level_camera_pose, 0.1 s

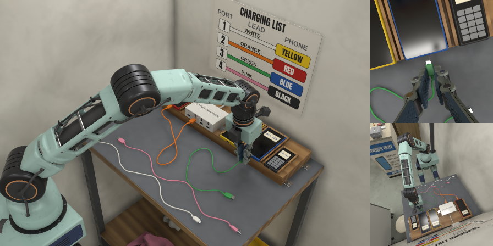R 206 927 931, 12 98 13, 71 0 -71, 11. Base. Camera 1843, 1 65 76, 100 -2 0
R552732483512598513571500429011 B500500500

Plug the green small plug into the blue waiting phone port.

R553732484513598513571500429000
